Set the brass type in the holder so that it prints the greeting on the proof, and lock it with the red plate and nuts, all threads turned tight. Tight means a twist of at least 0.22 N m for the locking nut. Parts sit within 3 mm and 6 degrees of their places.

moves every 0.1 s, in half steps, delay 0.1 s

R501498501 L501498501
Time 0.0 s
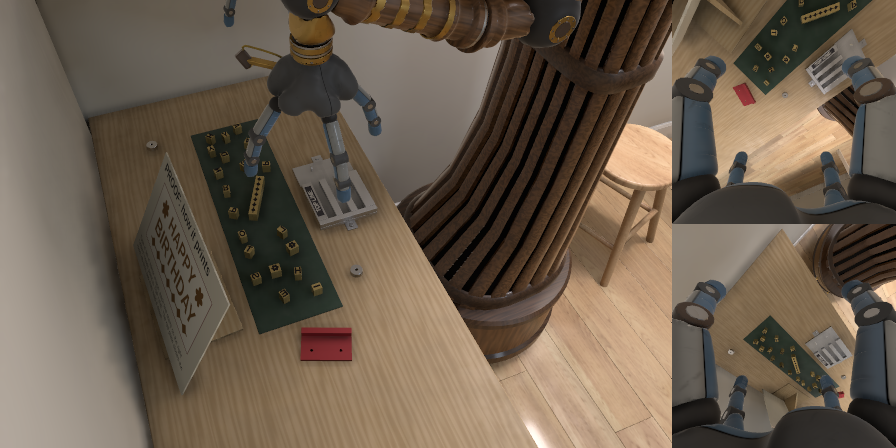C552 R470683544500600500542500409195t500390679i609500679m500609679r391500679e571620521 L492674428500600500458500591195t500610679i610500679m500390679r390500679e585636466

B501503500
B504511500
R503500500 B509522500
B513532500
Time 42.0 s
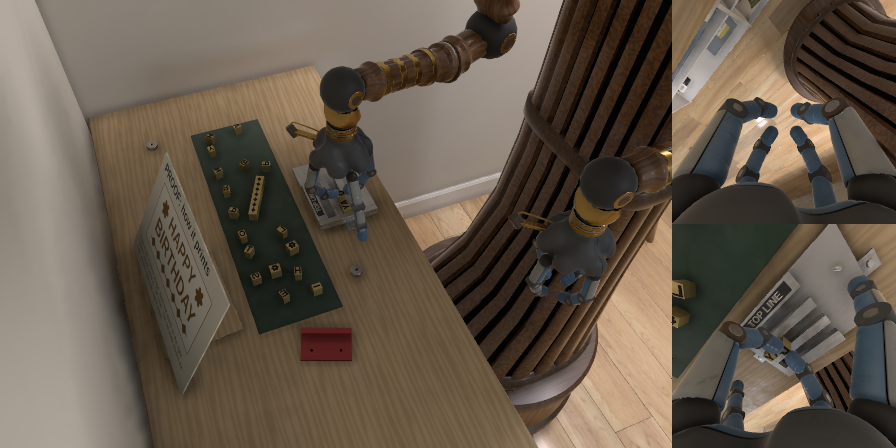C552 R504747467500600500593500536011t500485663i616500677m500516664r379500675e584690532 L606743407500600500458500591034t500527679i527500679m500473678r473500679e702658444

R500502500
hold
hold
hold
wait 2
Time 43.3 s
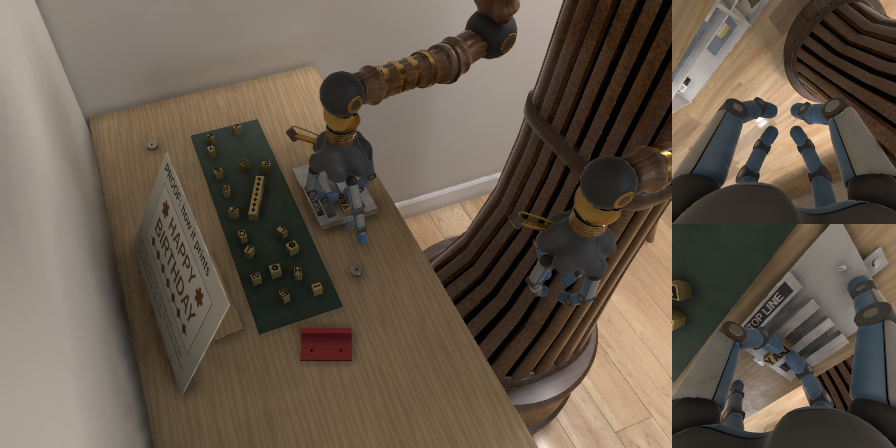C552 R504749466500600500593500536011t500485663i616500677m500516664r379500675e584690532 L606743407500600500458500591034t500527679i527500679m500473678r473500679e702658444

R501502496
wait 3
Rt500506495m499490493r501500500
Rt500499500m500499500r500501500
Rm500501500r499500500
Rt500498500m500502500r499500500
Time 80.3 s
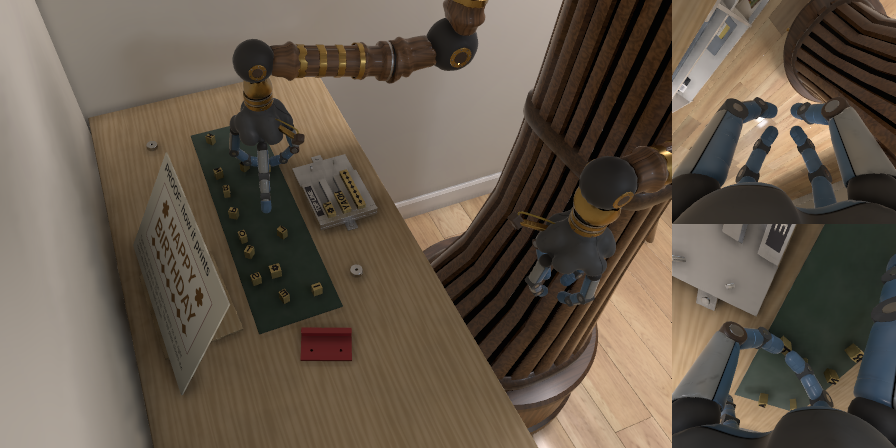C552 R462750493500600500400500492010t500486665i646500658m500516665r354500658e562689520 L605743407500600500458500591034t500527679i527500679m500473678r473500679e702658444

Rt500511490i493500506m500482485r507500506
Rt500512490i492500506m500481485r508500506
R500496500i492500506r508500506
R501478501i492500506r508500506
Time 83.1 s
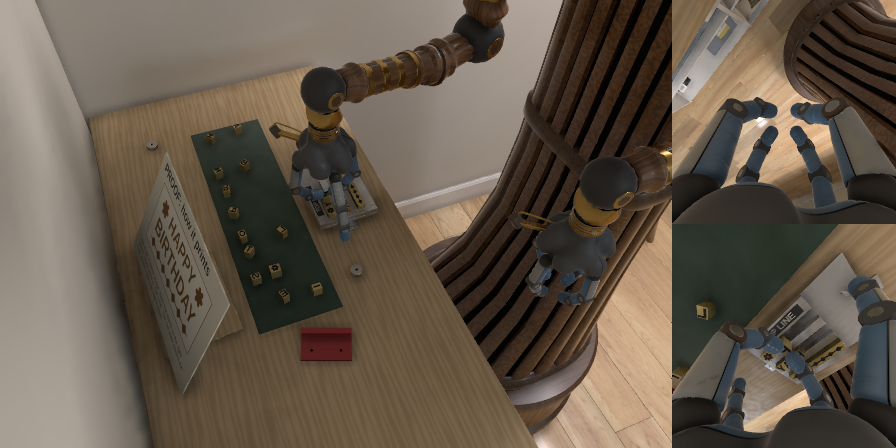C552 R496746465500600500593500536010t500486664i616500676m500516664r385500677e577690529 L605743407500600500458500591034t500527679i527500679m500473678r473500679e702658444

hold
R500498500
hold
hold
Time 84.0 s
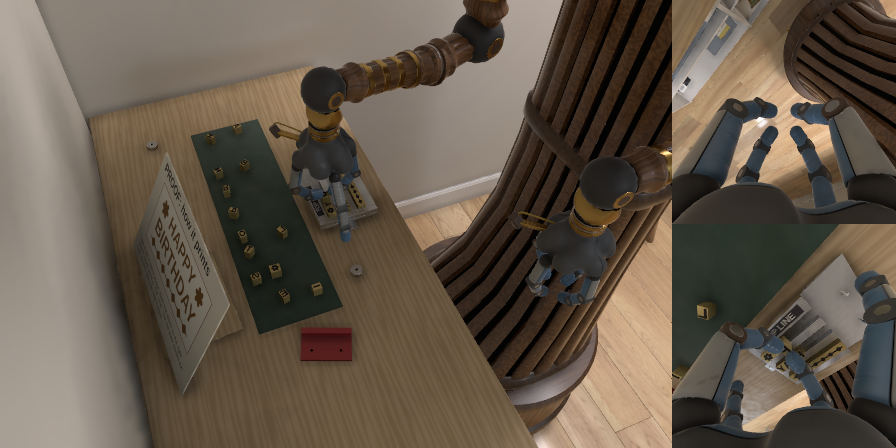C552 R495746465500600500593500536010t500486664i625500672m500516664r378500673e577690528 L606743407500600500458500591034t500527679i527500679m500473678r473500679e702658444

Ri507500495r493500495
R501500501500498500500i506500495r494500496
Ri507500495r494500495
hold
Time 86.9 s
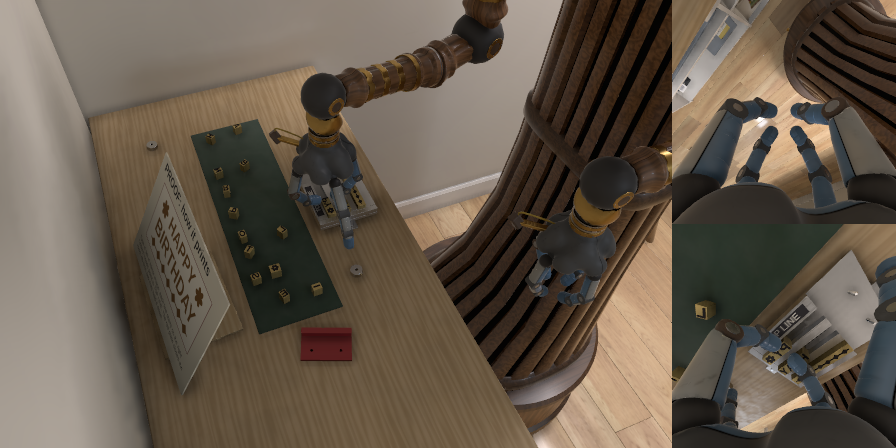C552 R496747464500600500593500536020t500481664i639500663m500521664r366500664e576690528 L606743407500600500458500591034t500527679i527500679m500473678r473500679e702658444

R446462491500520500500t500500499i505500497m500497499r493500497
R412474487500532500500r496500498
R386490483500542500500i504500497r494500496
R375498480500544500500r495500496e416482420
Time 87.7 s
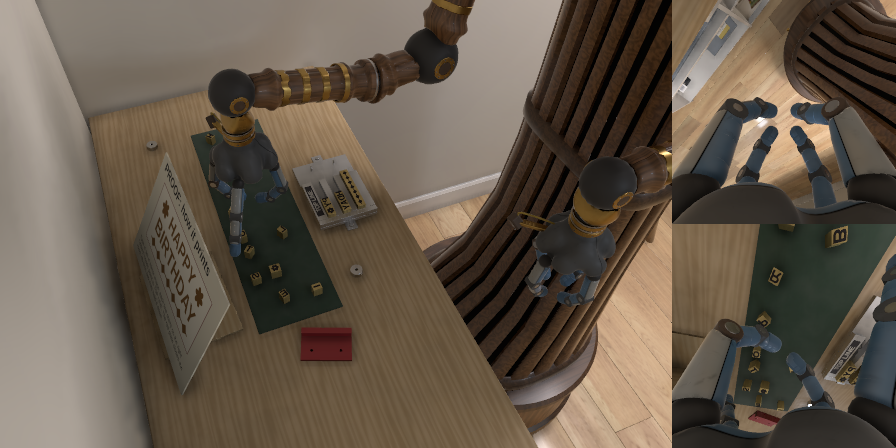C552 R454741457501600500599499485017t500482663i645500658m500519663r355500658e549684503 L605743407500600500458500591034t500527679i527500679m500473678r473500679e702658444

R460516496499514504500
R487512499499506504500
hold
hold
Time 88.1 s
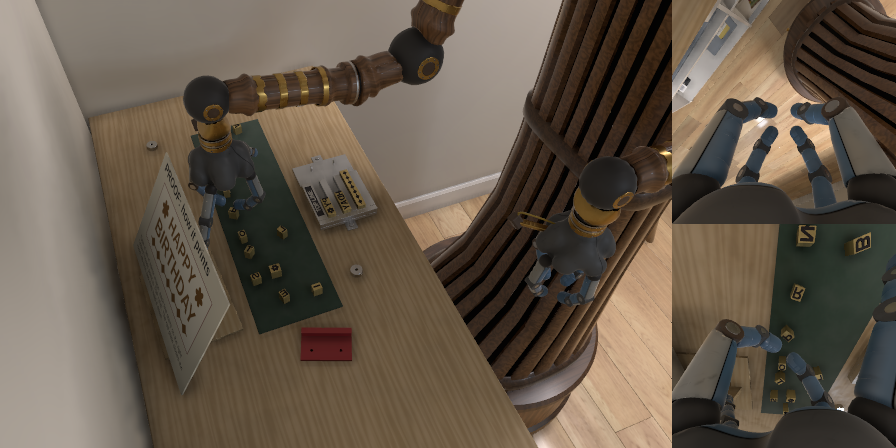C552 R446744456500600500597500474017t500482663i645500658m500519663r355500658e541681498 L605743407500600500458500591034t500527679i527500679m500473678r473500679e702658444

R501500501
R501504501
R502516507500498500500
R503528514500496500500
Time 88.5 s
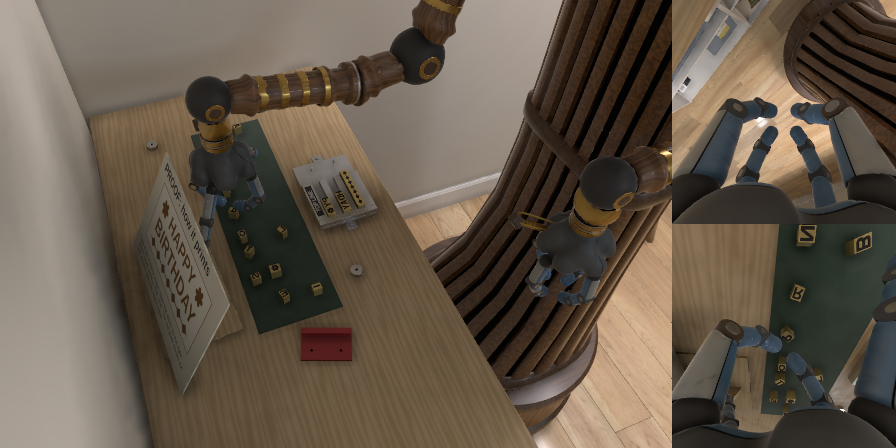C552 R446745456500600500597500474017t500482663i645500658m500519663r355500658e541681498 L605743407500600500458500591034t500527679i527500679m500473678r473500679e702658444

R503530511
R503524506
R502514504
hold
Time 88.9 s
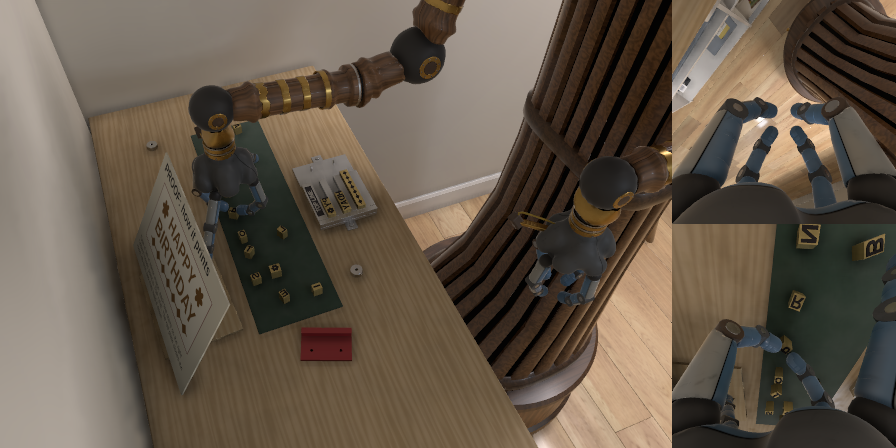C552 R446751458500600500597500476017t500482663i645500658m500519663r355500658e541681499 L605743407500600500458500591034t500527679i527500679m500473678r473500679e702658444

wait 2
Rt500505500m500495500
hold
Rt500505500m500494500
Rt500502498m500496497
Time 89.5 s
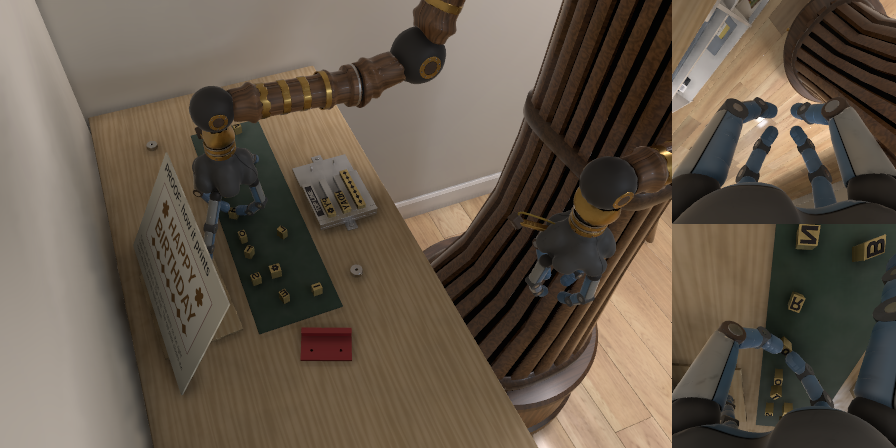C552 R446751458500600500597500476011t500485663i645500658m500516664r355500658e542681500 L605743407500600500458500591034t500527679i527500679m500473678r473500679e702658444

Rt500503497i497500503m500494495r503500503
Rt500503496i494500505r506500505
R501488501t500506496m500492495r507500506
R501466501r506500505
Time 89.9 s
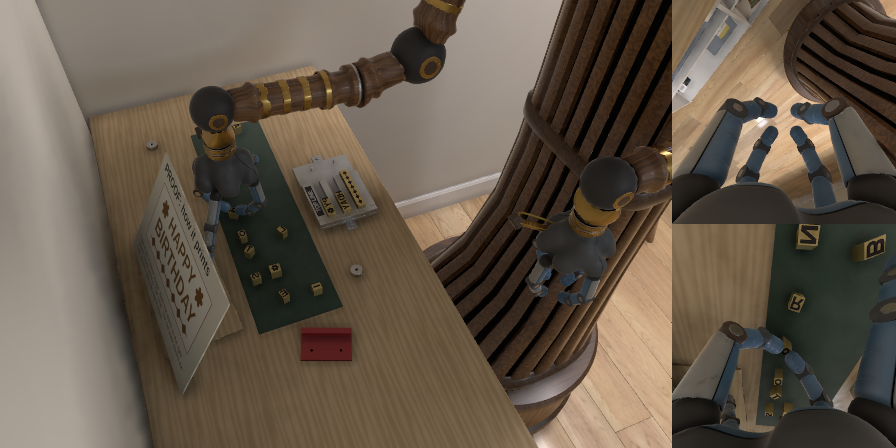C552 R446751458500600500597500476011t500485663i642500661m500516663r358500661e542681500 L605743407500600500458500591034t500527679i527500679m500473678r473500679e702658444

R513450504500518500500t500507496i494500504m500491494r506500505
R531446507500548500500i493500505m500490493r505500504
R550458510500570500500t500507495i493500505m500489492
R557476512500582500500i494500504m500488492
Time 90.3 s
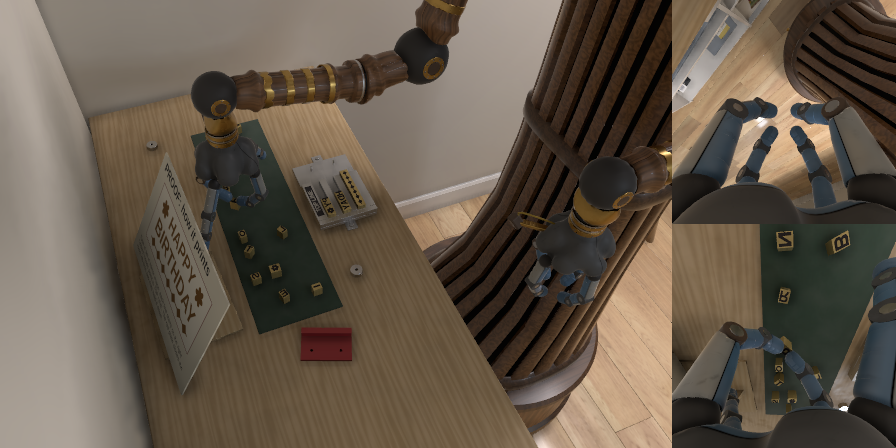C552 R450740459499600500589501454010t500486664i635500666m500516664r365500667e547683502 L605743407500600500458500591034t500527679i527500679m500473678r473500679e702658444

R557492514501586499500t500508494i495500503m500487491
R557500514500586497500t500509493i496500503m500486490r502500501
R557502514499586499500i496500502
R557500514499584499500t500510493i496500502m500485489r503500502
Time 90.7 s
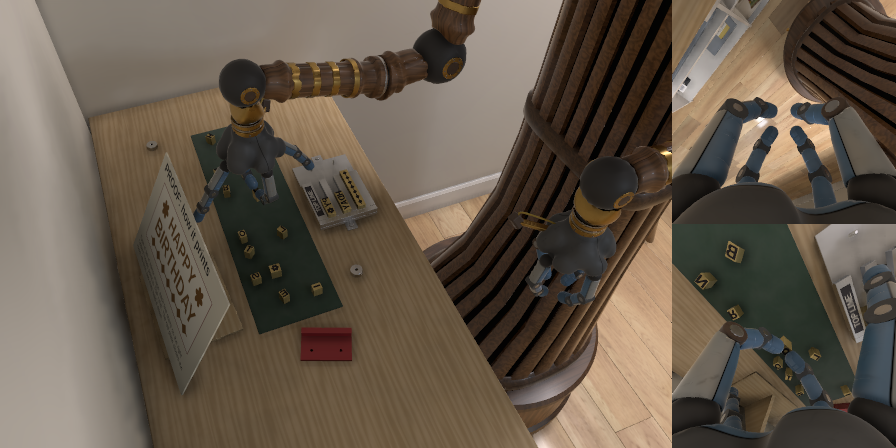C552 R463739462499600500542500409010t500486664i629500670m500516664r367500668e557687508 L605743407500600500458500591034t500527679i527500679m500473678r473500679e702658444

R557498514500582497500t500510492i496500502m500484488r505500503
R556500513500582497500t500511492i497500502r506500504
R554500512499582499500t500511491i496500502m500483487r505500503
R554500512499582499500t500512491i496500502m500482487r505500503
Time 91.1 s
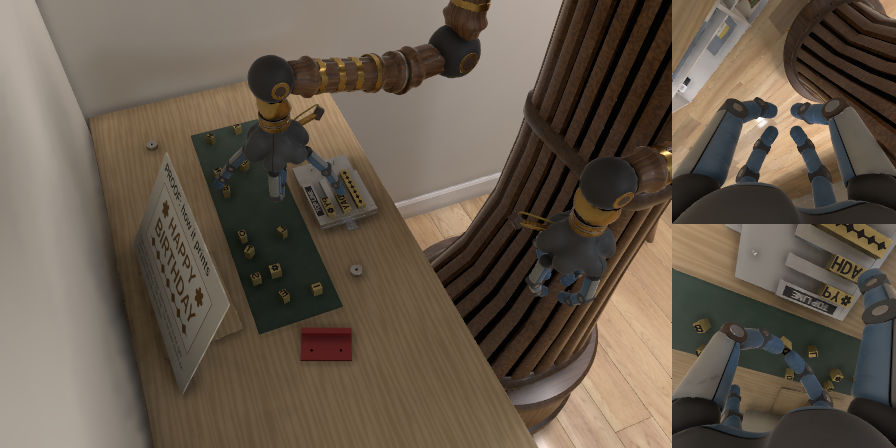C552 R474739464499600500487500401010t500486664i625500672m500516664r371500671e563689515 L606743407500600500458500591034t500527679i527500679m500473678r473500679e702658444

R554500514500580497500t500512490i496500502m500481485r504500502
R554500514500580497500i496500502r505500502
R554502512500578500500t500513489i496500502m500480484r505500502
R549516512500572500500i496500502r505500502
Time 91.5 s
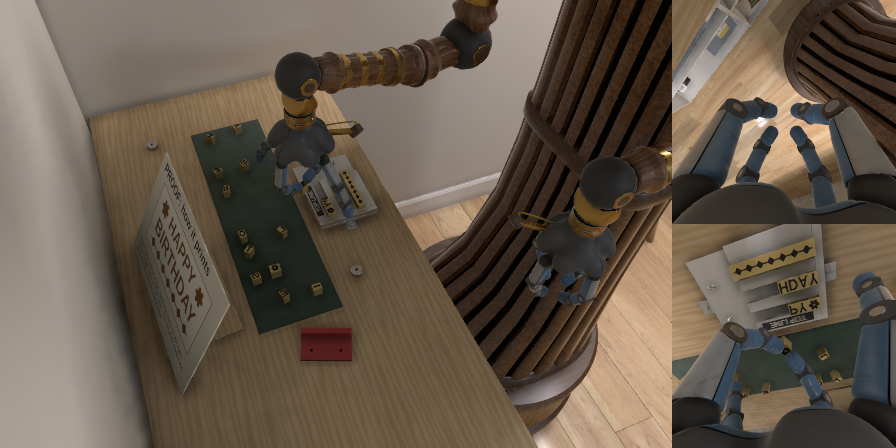C552 R487739467499600500426500433010t500486664i620500675m500516664r378500674e572690526 L605743407500600500458500591034t500527679i527500679m500473678r473500679e702658444

R542532511499560499500t500513490r505500502
R524532506499536499500
R510524504e502500515
R501514501
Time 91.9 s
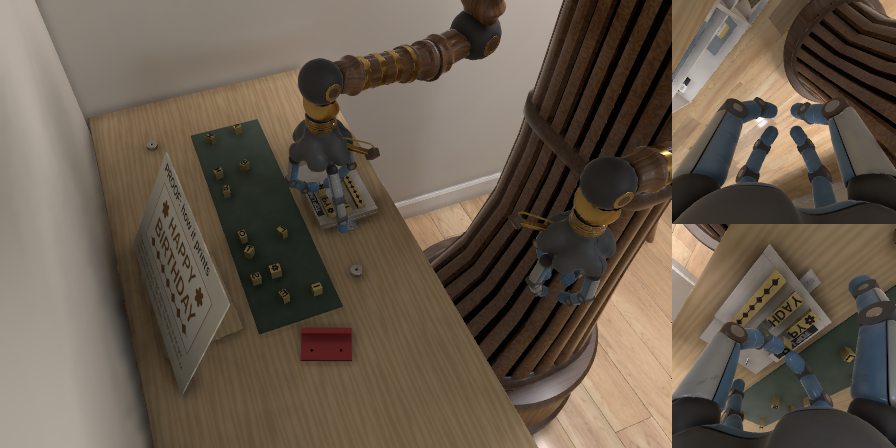C552 R494745469499600500407499464010t500486664i617500676m500516664r383500676e576690532 L606743407500600500458500591034t500527679i527500679m500473678r473500679e702658444

hold
hold
hold
R503502497
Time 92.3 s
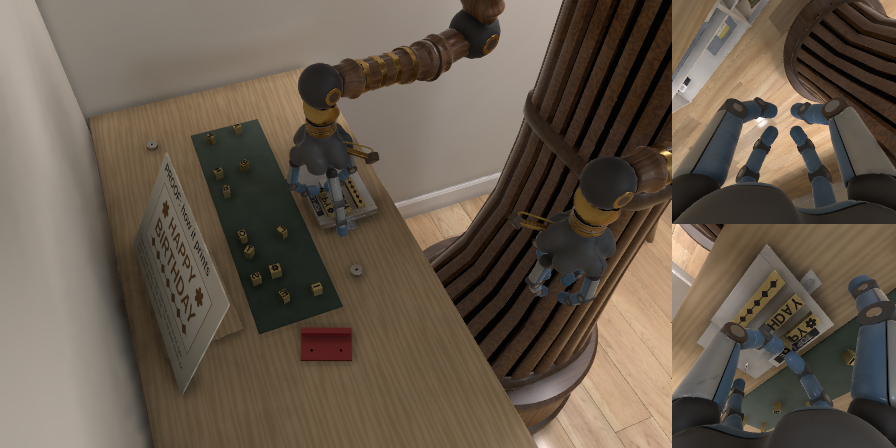C552 R494746469500600500407500463010t500486664i617500676m500516664r383500676e575690532 L605743407500600500458500591034t500527679i527500679m500473678r473500679e702658444

R505506494
R504504496500502500500
hold
hold
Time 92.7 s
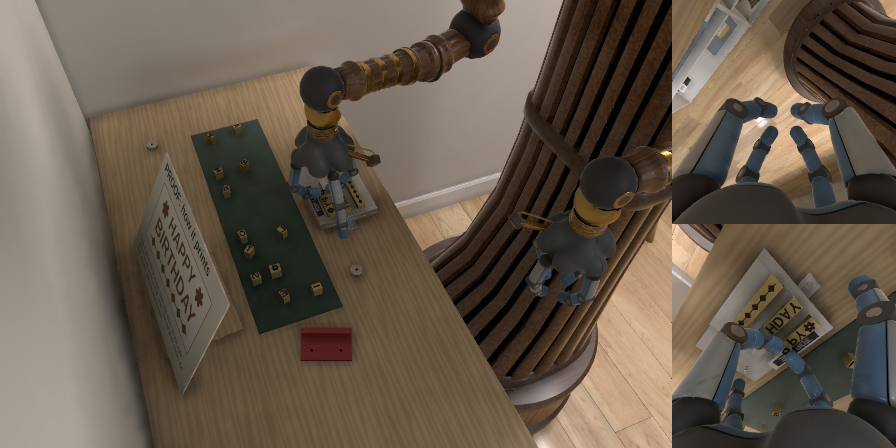C552 R495747468500600500407500464010t500486664i617500676m500516664r383500676e575690532 L606743407500600500458500591034t500527679i527500679m500473678r473500679e702658444

hold
R500506500
R501514499
R503510497
R501504496
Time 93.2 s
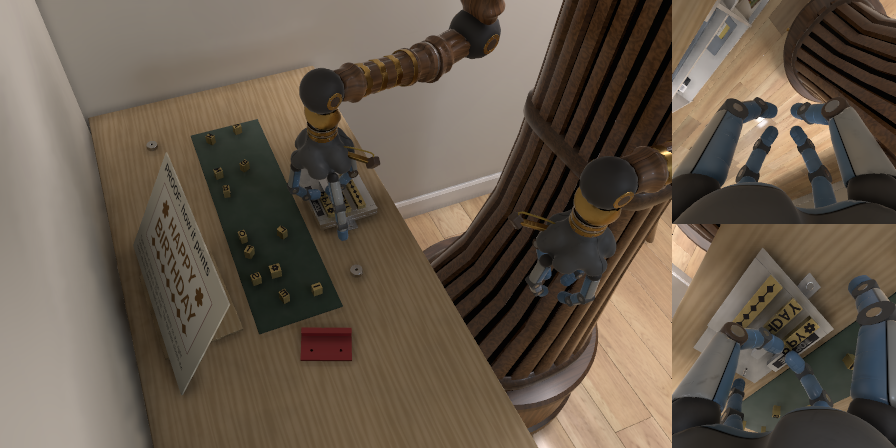C552 R495749468500600500407500464010t500486664i617500676m500516664r383500676e575690532 L606743407500600500458500591034t500527679i527500679m500473678r473500679e702658444

R501502496
R503502497
hold
hold
Rt500507495m500489493
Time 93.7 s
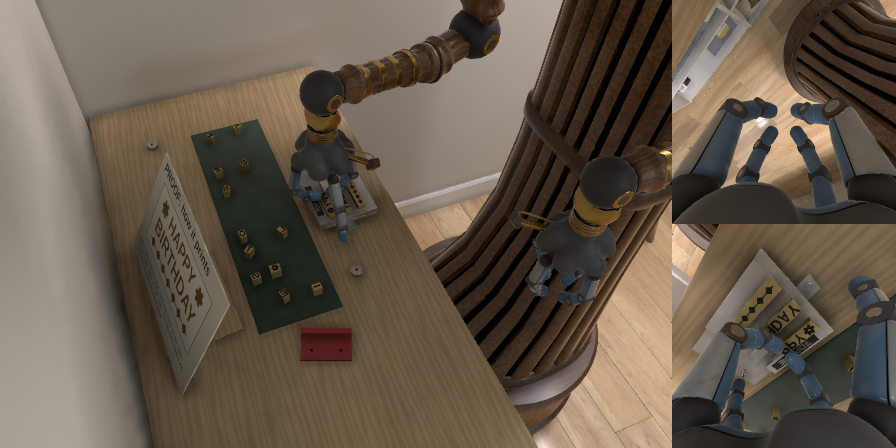C552 R495749467500600500407500464010t500486664i617500676m500516664r384500676e575690532 L606743407500600500458500591034t500527679i527500679m500473678r473500679e702658444

Rt500501500m500499500
Rt500499500m500501500
Rt500498500m500502500
Rt500497500m500503500
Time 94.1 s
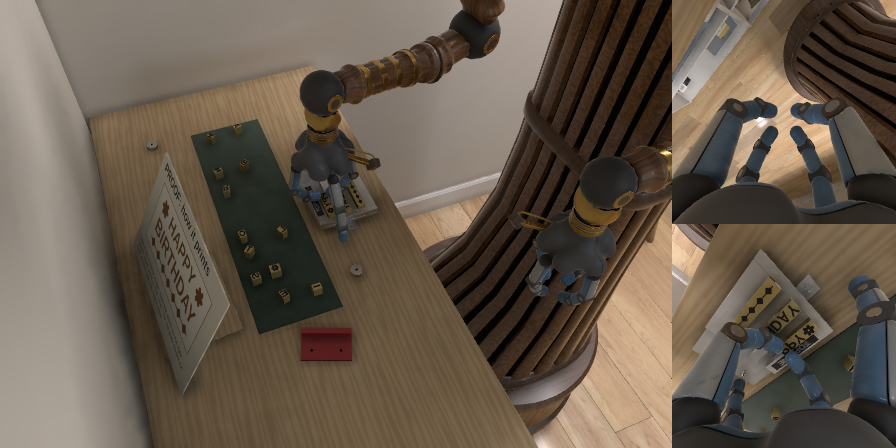C552 R495749467500600500407500464011t500486664i617500676m500517665r384500676e575690532 L606743407500600500458500591034t500527679i527500679m500473678r473500679e702658444

Rt500496501m500504500
Rt500495501
Rt500494502m500501500
Rt500494502
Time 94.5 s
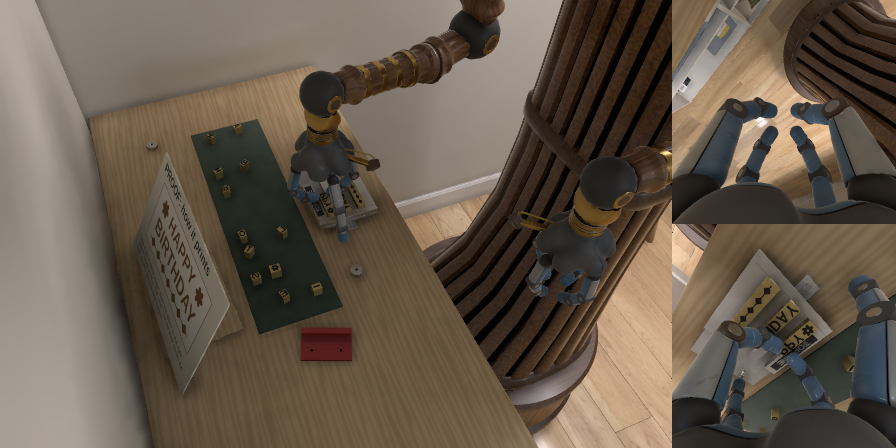C552 R495749467500600500407500464017t500483663i617500677m500520665r384500676e575690532 L605743407500600500458500591034t500527679i527500679m500473678r473500679e702658444

hold
R501494501t500495503
R501482501
R492468512500498500500
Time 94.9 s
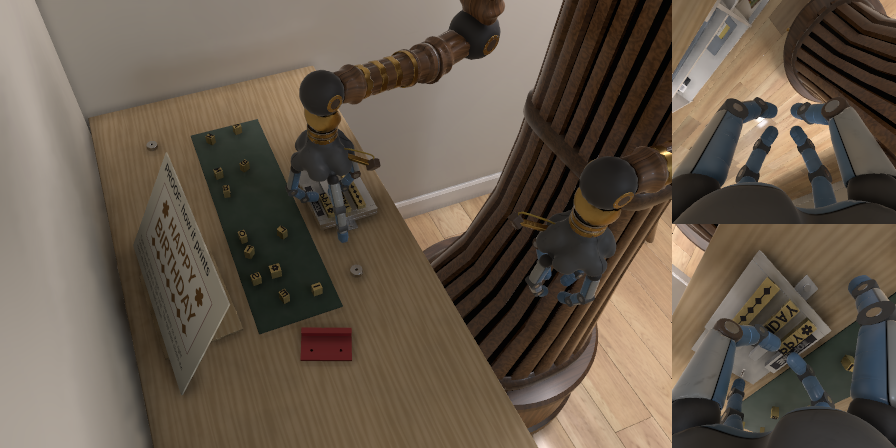C552 R495748467500600500407500464021t500479665i617500677m500520665r384500676e575690532 L606743407500600500458500591034t500527679i527500679m500473678r473500679e702658444

R473458532500496500500t500502499i513500493m500499499r487500493
R450464558500496500500t500503498i520500489r480500488
R429482578500494500500t500503498i520500488r482500490
R416494592500492500500i516500489m500499499r487500492
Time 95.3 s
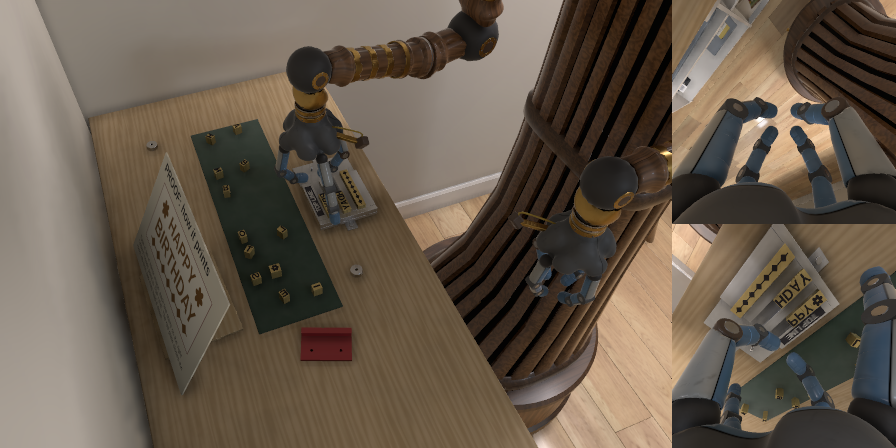C552 R487741476500600500408500461020t500480664i632500669m500520664r369500669e574690530 L606743407500600500458500591034t500527679i527500679m500473678r473500679e702658444

R414498597500492500500t500501499i510500492r491500493
R412498596501492501500i507500494r492500493
R414498595501492501500
R415498596503492503500i504500496r496500497
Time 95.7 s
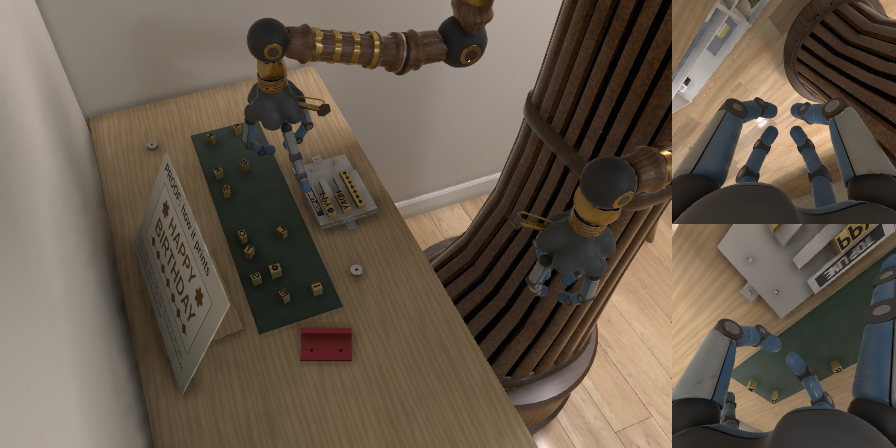C552 R467741497501600499411500455018t500481663i642500661m500519663r357500660e567690524 L605743407500600500458500591034t500527679i527500679m500473678r473500679e702658444

R415500596503492503500
R415500593503492503500i505500496
R418500590503492503500i503500497
R434506572i503500497
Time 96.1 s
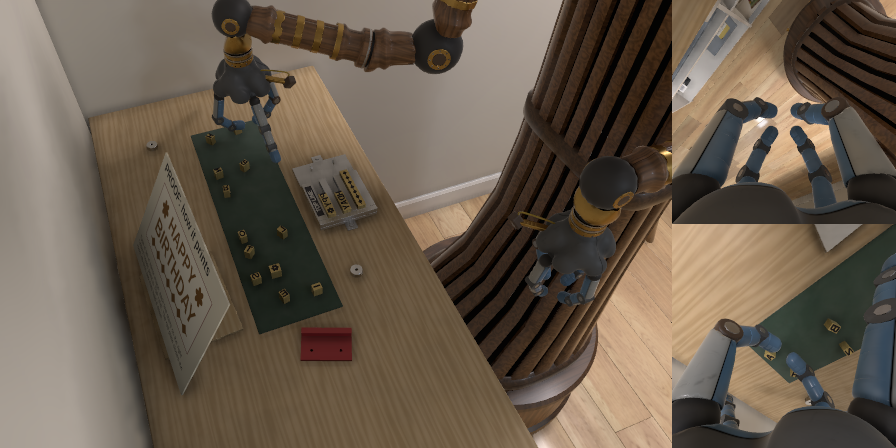C552 R448741517501600499414500449018t500481663i645500659m500519663r354500658e553687515 L605743407500600500458500591034t500527679i527500679m500473678r473500679e702658444

R461514546503498503500e461486483
R483514522503498503500e484492491
R495506506
hold
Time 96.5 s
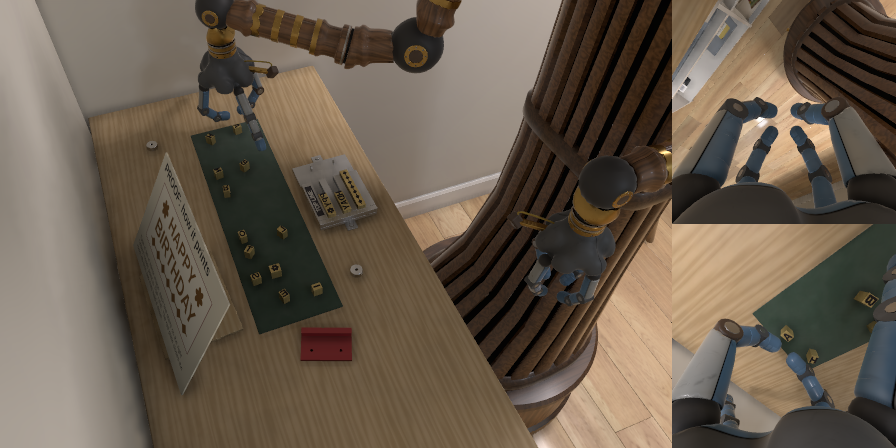C552 R440744527500600500415500447018t500481663i646500657m500519663r354500658e543684512 L605743407500600500458500591034t500527679i527500679m500473678r473500679e702658444

hold
hold
hold
R507516493
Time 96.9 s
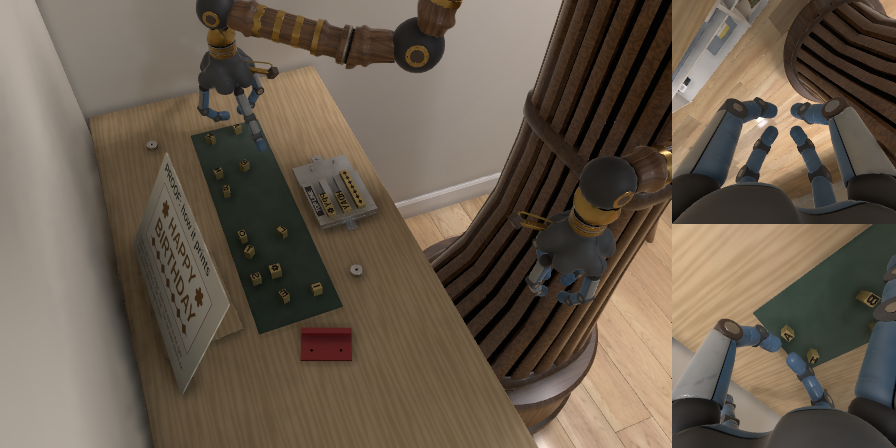C552 R440744526500600500415500447018t500481663i646500657m500519663r354500658e543684512 L605743407500600500458500591034t500527679i527500679m500473678r473500679e702658444

R509530487500498500500
R508532491
R504524496
R501512499
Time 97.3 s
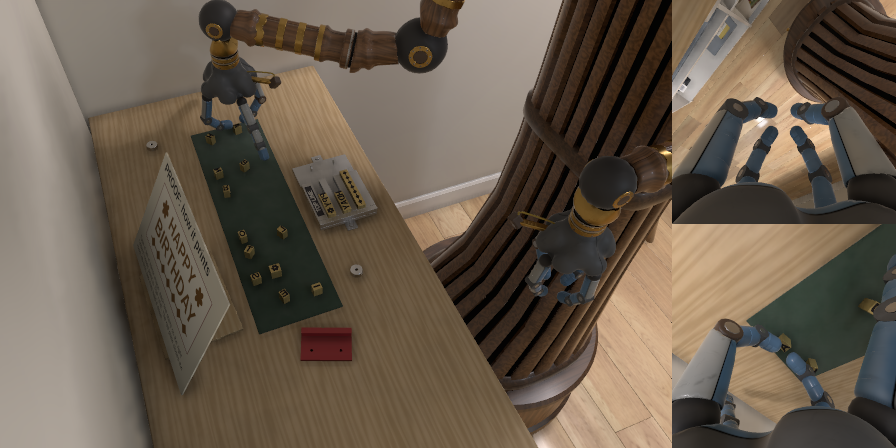C552 R441750525500600500415500447018t500481663i646500657m500519663r355500658e544684512 L605743407500600500458500591034t500527679i527500679m500473678r473500679e702658444

R503502500
hold
hold
hold
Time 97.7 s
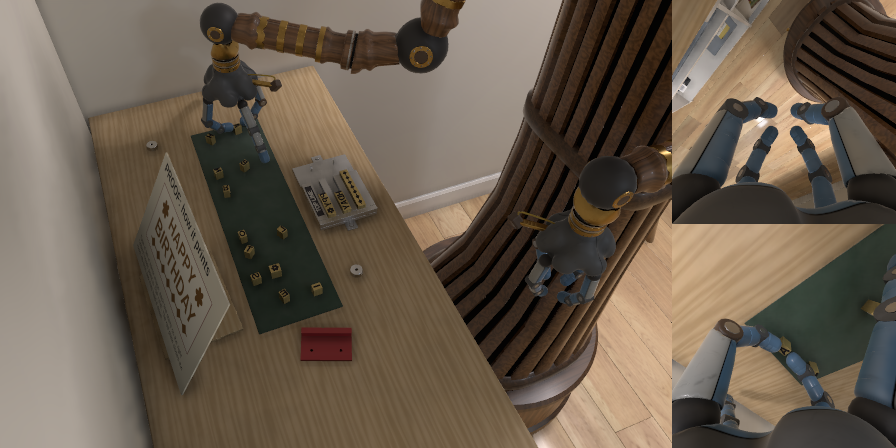C552 R441751524500600500415500447018t500481663i646500657m500519663r355500658e545685512 L605743407500600500458500591034t500527679i527500679m500473678r473500679e702658444

hold
Rt500505500m500495500
R500498500
Rt500505500m500494500
Rt500501500m500499499
Rt500504496i497500503m500493494r502500502
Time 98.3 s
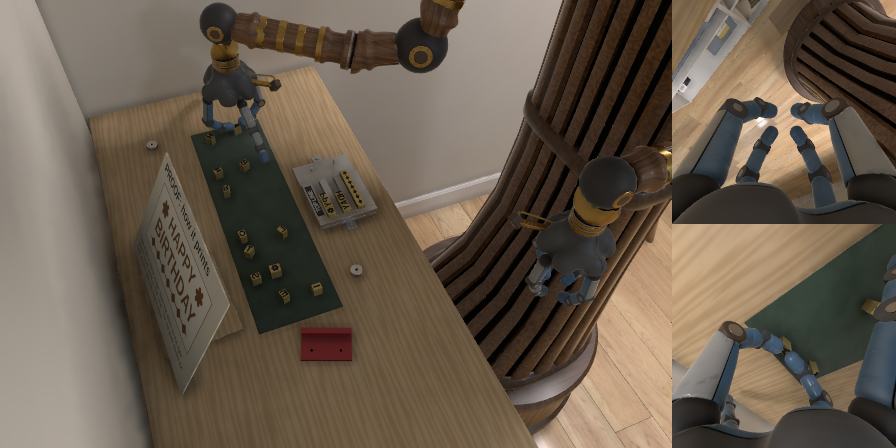C552 R441751524500600500415500447011t500485664i646500657m500515664r355500658e545685512 L605743407500600500458500591034t500527679i527500679m500473678r473500679e702658444

Rt500509493i493500506m500486489r508500506
Rt500512490m500482485
Ri492500506r508500506
R503488500i492500506m500481486r508500506
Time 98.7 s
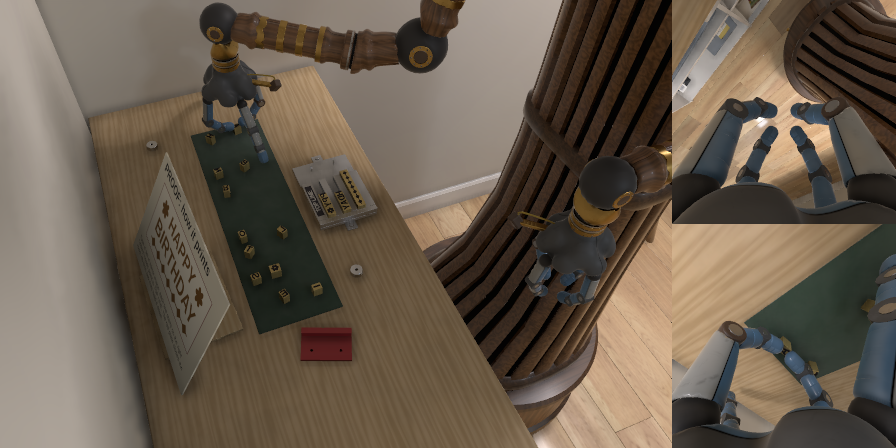C552 R441751524500600500415500447011t500485663i640500663m500516663r362500664e545685512 L605743407500600500458500591034t500527679i527500679m500473678r473500679e702658444

R503466500i492500506r508500505
R512450490500484500500i492500505r508500505
R528444472500456500500i492500505r508500505
R546456455500426500500i492500505r508500505
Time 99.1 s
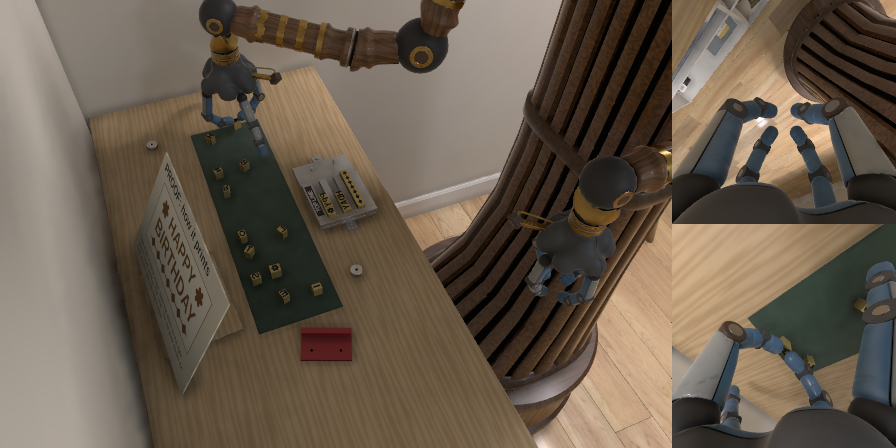C552 R443743523500600500421500439011t500485663i630500670m500515664r371500670e547685513 L605743407500600500458500591034t500527679i527500679m500473678r473500679e702658444

R558478442500406500500i492500505r509500505
R565494435499396499500i492500504r509500504
R568500432500392497500
R566500433500392497500
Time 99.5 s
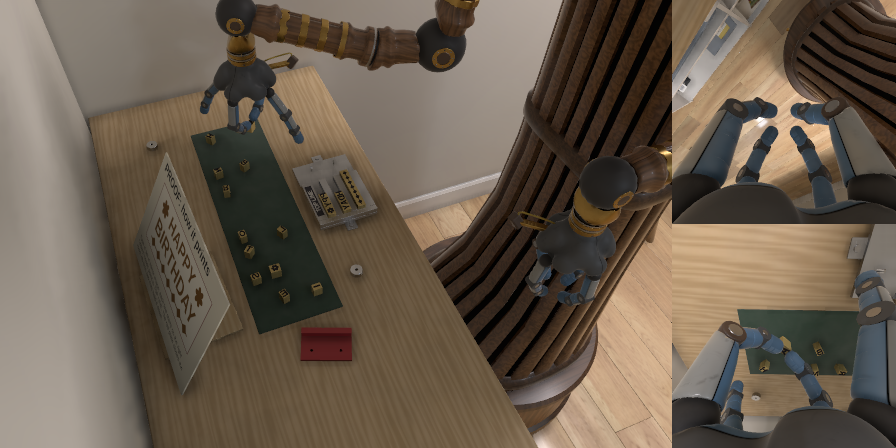C552 R456739510499600500481500402011t500485663i620500675m500515664r382500676e559689519 L606743407500600500458500591034t500527679i527500679m500473678r473500679e702658444

R566500433499392499500i496500502r502500501
R569500433499392499500
R568500435500394497500
R568500435500394497500
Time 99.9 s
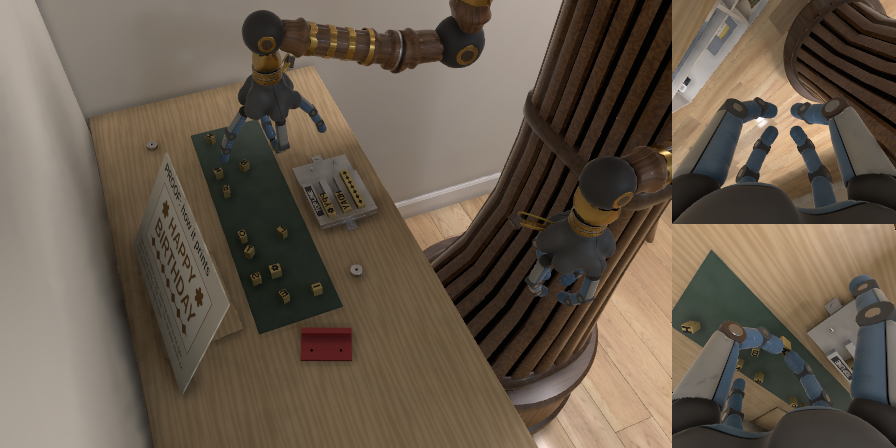C552 R468739497499600500551501414011t500485663i617500677m500515664r384500676e567690524 L605743407500600500458500591034t500527679i527500679m500473678r473500679e702658444

R566500433499394499500
R565500435499394499500
R565500435499394499500
R558508442499406499500
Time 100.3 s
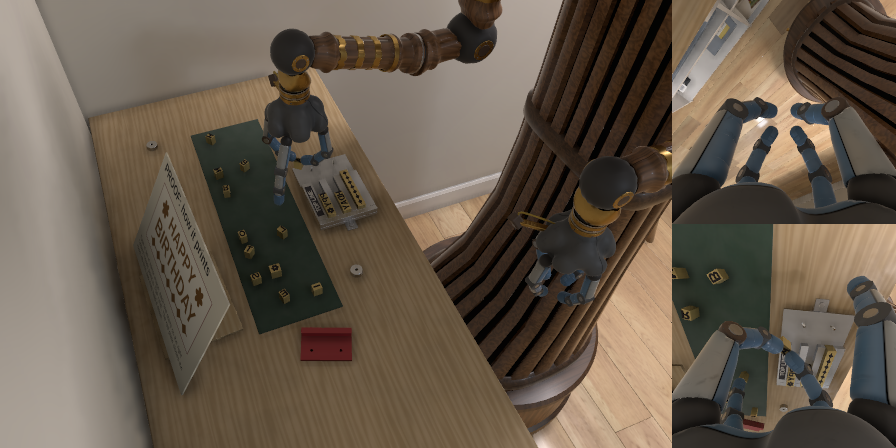C552 R484739480500600501599500489011t500485663i616500677m500515664r384500677e575690529 L605743407500600500458500591034t500527679i527500679m500473678r473500679e702658444

R546526455499426499500
R530534473499454499500
R512528490500482500500
R503518500
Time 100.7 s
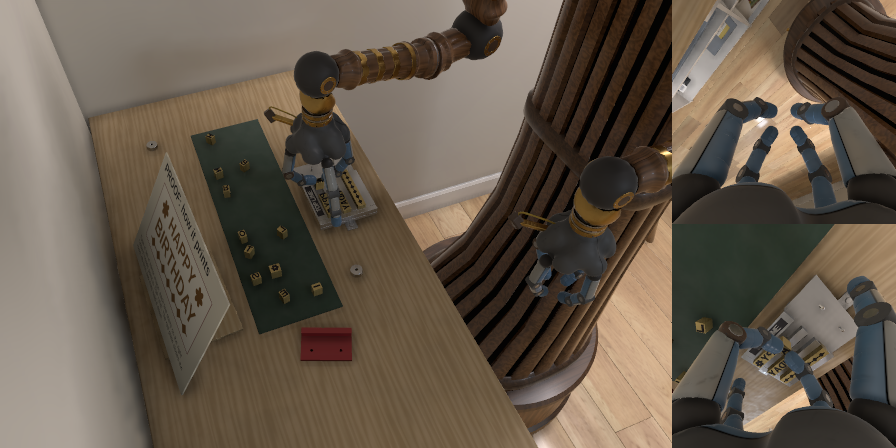C552 R493744472500600501594500535011t500485663i615500677m500515664r384500677e576690531 L606743407500600500458500591034t500527679i527500679m500473678r473500679e702658444

hold
R501500501497500500500
hold
hold
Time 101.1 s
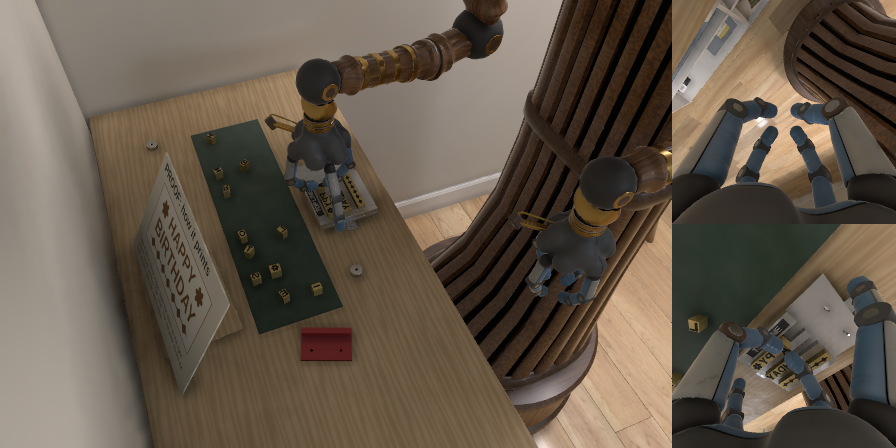C552 R493746472500600500593500536011t500485663i615500677m500515664r384500677e577690532 L605743407500600500458500591034t500527679i527500679m500473678r473500679e702658444

R500504500
R500508497
hold
hold
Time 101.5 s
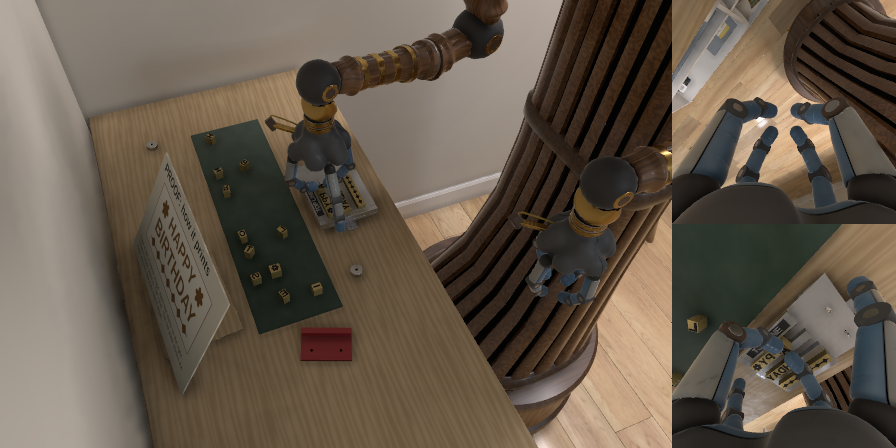C552 R493747472500600500593500536011t500485663i615500677m500515664r384500677e577690532 L606743407500600500458500591034t500527679i527500679m500473678r473500679e702658444

hold
R500508500
R501514499
R503510497
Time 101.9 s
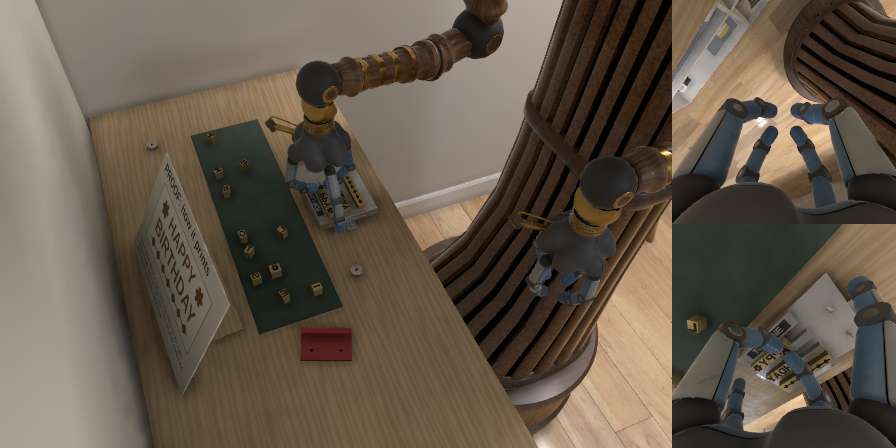C552 R493748471500600500593500536011t500485663i615500677m500515664r384500677e577690532 L606743407500600500458500591034t500527679i527500679m500473678r473500679e702658444

R503504494
hold
hold
R501500499500500500500t500509493m500486489
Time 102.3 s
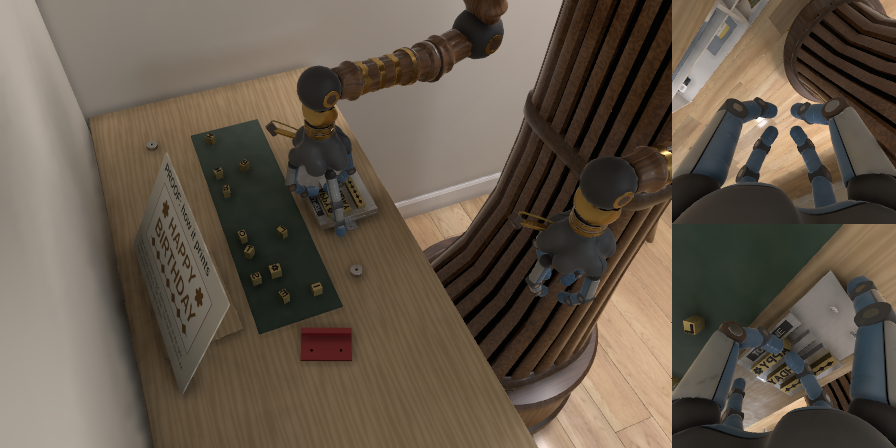C552 R493749471500600500593500536011t500485663i615500677m500515664r384500677e577690532 L606743407500600500458500591034t500527679i527500679m500473678r473500679e702658444

Rt500503498m500495497
Rt500499500m500501500
Rt500498500
Rt500497500m500502500
Rt500497500m500503500
Rm500503500
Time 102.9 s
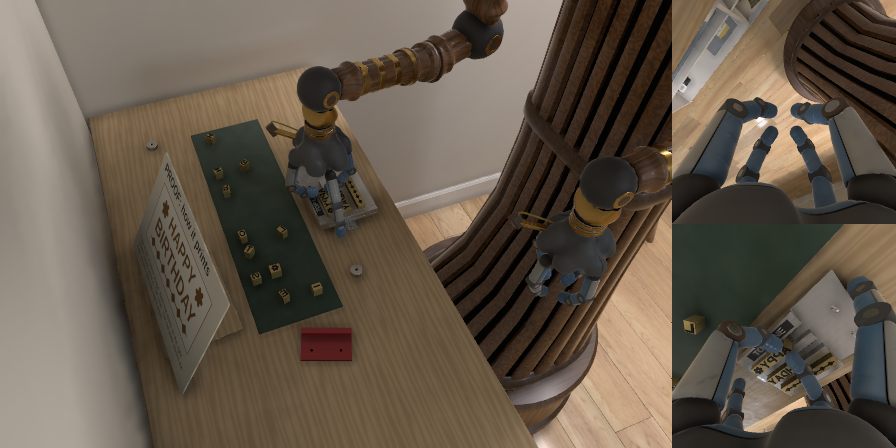C552 R493749470500600500593500536013t500483663i615500677m500516664r384500677e577690531 L606743407500600500458500591034t500527679i527500679m500473678r473500679e702658444

Ri507500496r493500497
R501496501i517500491r484500491
R501486501i520500488m500500499r483500491
R497472503500502500500i516500490r484500490
